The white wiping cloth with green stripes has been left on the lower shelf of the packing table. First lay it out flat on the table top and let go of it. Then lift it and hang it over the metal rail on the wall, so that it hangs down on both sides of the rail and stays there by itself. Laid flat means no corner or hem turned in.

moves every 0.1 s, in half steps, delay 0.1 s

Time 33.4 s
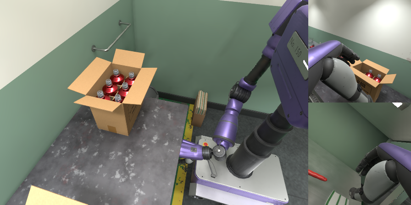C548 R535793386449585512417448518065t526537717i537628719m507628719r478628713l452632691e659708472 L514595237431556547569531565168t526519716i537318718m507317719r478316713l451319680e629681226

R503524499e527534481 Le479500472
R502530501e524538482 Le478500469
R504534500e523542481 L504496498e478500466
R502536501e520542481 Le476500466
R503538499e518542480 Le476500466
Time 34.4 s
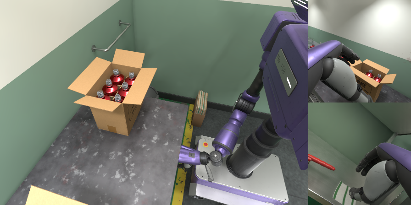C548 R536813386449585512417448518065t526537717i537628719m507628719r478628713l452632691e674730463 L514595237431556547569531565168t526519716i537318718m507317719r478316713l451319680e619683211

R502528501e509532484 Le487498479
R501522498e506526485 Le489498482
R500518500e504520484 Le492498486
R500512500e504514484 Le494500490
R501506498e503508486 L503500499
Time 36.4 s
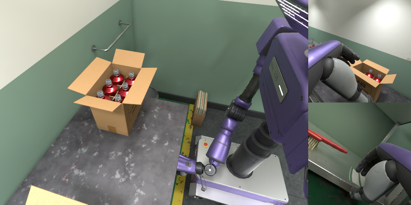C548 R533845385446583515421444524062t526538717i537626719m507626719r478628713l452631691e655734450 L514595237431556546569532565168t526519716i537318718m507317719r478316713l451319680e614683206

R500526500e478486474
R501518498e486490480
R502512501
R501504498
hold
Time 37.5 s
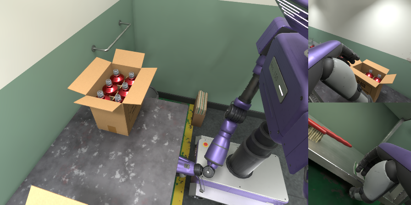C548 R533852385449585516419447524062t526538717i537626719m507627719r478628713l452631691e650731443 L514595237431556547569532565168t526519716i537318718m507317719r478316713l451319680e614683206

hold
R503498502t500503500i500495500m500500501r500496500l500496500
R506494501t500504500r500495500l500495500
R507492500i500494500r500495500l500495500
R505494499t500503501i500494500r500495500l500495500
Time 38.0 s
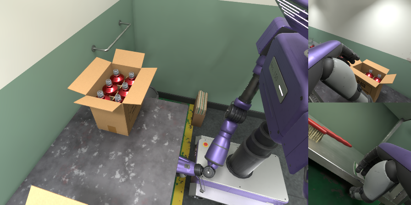C548 R534851385449585516419447524059t526540717i537624720m507628720r478624713l452628691e651731443 L514595237431556547569532565168t526519716i537318718m507317719r478316713l451319680e614683206

R505494499t500503500i500494499m500500499r500495500l500495500
R504494500t500504500i500494499r500495500l500495500
R504494500t500505500i500495500r500495500l500495500
R504494500r500495500l500495500
R504494500t500504500i500496500r500495500l500495500
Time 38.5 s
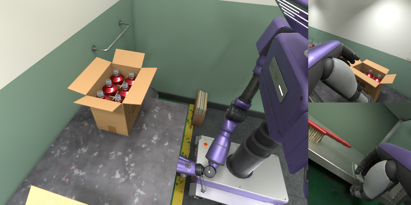C548 R535850385450585516419447525049t527546718i537615719m507628719r478616713l452619691e652732445 L514595237431556547569532565168t526519716i537318718m507317719r478316713l451319680e614683206

R504494500t500504500i500495500r500495500l500495500
R504494498t500504500i500495500r500495500l500495500
R504496498t499504500i500495500r500495500l500495500
R505494499t499504500i500495500r500495500l500495500
R505494499t500504500i500495500r500495500l500495500
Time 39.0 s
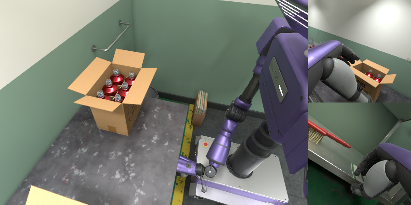C548 R536849384450585516419447525039t527552718i537608720m507628719r478607713l452611691e653733447 L514595237431556547569532565168t526519716i537318718m507317719r478316713l451319680e614683206

R505494499t500505500i500494500r500495500l500494500
R505494499t500504500i500494500r500495500l500494500e487496502
R507496500t500504500i500494500r500495500l500494500e485496503
R503496502t500504500i500494500r500495500l500494500e486496501
R504496500t500505500i500493500r500495500l500494500e492498502
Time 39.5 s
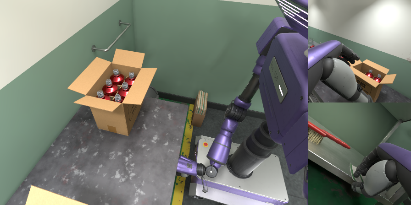C548 R537848384449585516419447525028t526559718i537600720m507628719r478599713l451602691e653733448 L514595237431556547569532565168t526519716i537318718m507317719r478316713l451319680e614683206

R507494500t500505500i500492499r500495500l501494500e496498502
Rt500505500i500492499r500495500l501494500
Rt500505500i500493499r500495500
Rt500505500r500496500
R502500501500500500500t499505499i500498499
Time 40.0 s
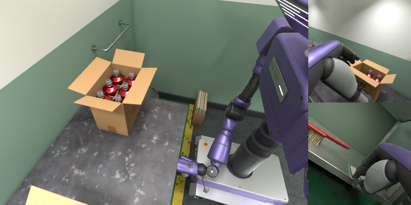C548 R538847384449585516419447525016t527567718i537591720m507628719r478591713l452592691e653733450 L514595237431556547569532565168t526519716i537318718m507317719r478316713l451319680e614683206

R504498500t499506499
R504494500t500506499
R503490499
R501486498t501506498i499494498m500499500r500515500l500516500
R503480499t502517494i498487496m500495499l500515500
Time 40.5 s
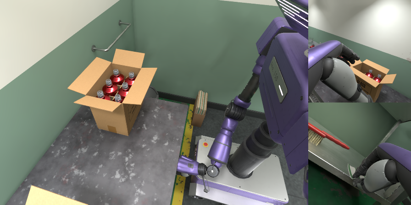C548 R539846384449585516419447525014t526570718i537593720m507628719r478589713l452591691e654734451 L514595237431556547569532565168t526519716i537318718m507317719r478316713l451319680e614683206

R502472501t503528489i498482493m500493498
R500466500t504532487i498480492m500493498
R498464499t504531488i498479492
R500470500r500499500
R499480502m500499500
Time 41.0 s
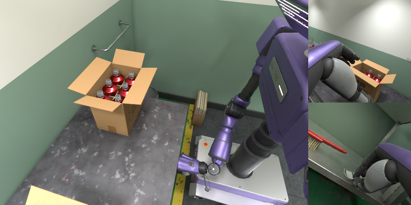C548 R539839383450585515418448525006t525574717i537593721m507619717r478603713l452606691e656736457 L514595237431555547569532565168t526519716i537318718m507317719r478316713l451319680e614683206

Rl500499500
Rm500499500
Ri498476491r500499500
hold
hold
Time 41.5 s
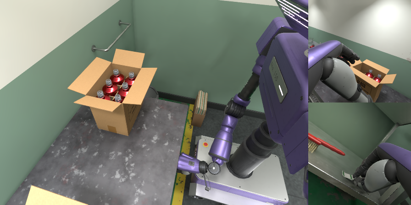C548 R539837384449585516419447525004t524576716i537594721m507618717r478602713l452606691e656736458 L514595237431556547569532565168t526519716i537318718m507317719r478316713l451319680e614683206

Rt506527489
hold
R502496501
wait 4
R501496498 L503498499
R500492500e500494493 L503500499
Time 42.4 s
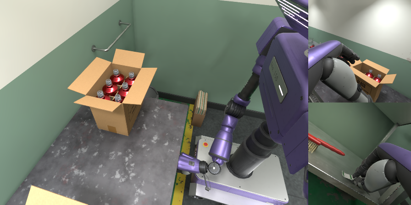C548 R539836384449585516419447525004t524576716i538594721m507618717r478602713l452605691e656736459 L514595237431556547569532565168t526519716i537318718m507317719r478316713l451319680e614683206

R500488500e509490489
R500482500e512486486 Le509496505
R503480499e512480486 Le509496508
R500474500e511474485 Le512496511
R500470500e509470484 Le513496514
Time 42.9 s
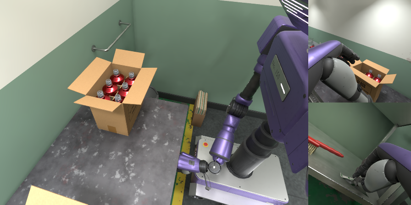C548 R539833384450585516419447524004t524576716i538594721m507618717r478602713l452605691e660734457 L514595237431555547569532565168t526519716i537318718m507317719r478316713l451319680e616684208

R500466500e506466485 Le515496518
R500464500e506460485 Le516496521
R503460499e507458483 L503500499e518494522
R502458501e506456485 Le518492524
R502458501e503456486 Le518492524
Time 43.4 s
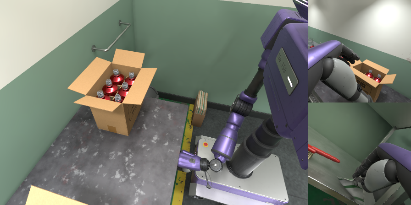C548 R538824384450585515419447524004t524576716i538594721m507618717r478602713l452605691e664725455 L514595237431555547569532565168t526519716i537318718m507317719r478316713l451319680e620684214

R503456499e503456486 Le518490524
R502456501e502456488 Le518490524
R502456501e502456488 Le517490526
R502458501e502456488 Le516488528
R503458499e501456487 Le516486528
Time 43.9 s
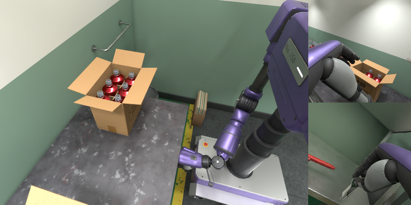C548 R538812384450585516419447524004t524576716i538594721m507618717r478602713l452605691e668713453 L514596237431555547569532565168t526519716i537318718m507317719r478316713l451319680e626683222

R503458499e499454486 Le516486528
R503462499e497454485 Le516486528
R503466499e495456485 L504496500e515484527
R503470499e494462487 Le510486522
R500472500e495470488 Le507486516
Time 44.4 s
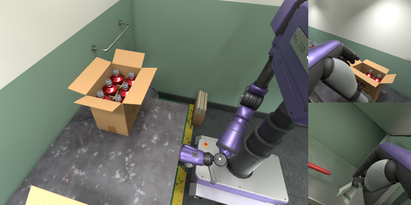C548 R539803384450585516419447524004t524576716i538594721m507618717r478602713l452605691e670702451 L514596237431555547569532565168t526519716i537318718m507317719r478316713l451319680e632680231

R502478501e497476489 L504498498e503488511
R503482499e496480491 Le499490509
R503486499e494486490
Re493490492 L503496499
hold
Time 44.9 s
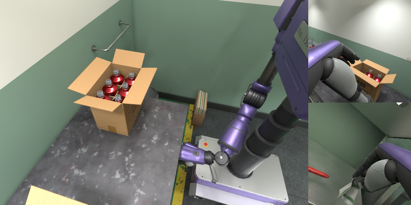C548 R539797383450585516419447524004t524576716i538594721m507618717r478602713l452605691e672696449 L514595237431556547569532565168t526519716i537318718m507317719r478316713l451319680e635679236

hold
hold
hold
hold
hold
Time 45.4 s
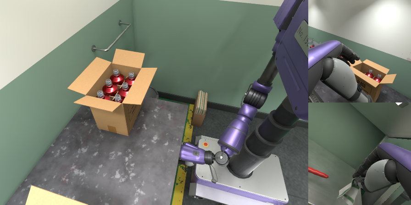C548 R539797384449585516419447524004t524576716i538594721m507618717r478602713l452605691e672696449 L514595237431556547569532565168t526519716i537318718m507317719r478316713l451319680e635678236

hold
hold
hold
hold
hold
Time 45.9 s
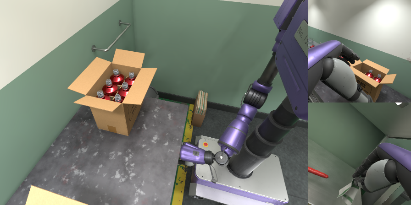C548 R539796384449585516419447524004t524576716i538594721m507618717r478602713l452605691e672696449 L514595237431556547569532565168t526519716i537318718m507317719r478316713l451319680e635678236

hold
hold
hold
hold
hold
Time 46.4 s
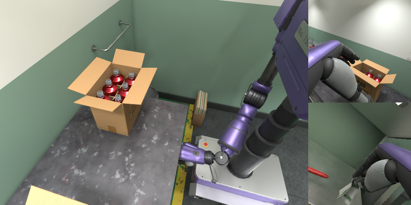C548 R539796384449585516419447524004t524576716i538594721m507618717r478602713l452605691e672696449 L514595237431556547569532565168t526519716i537318718m507317719r478316713l451319680e635678236

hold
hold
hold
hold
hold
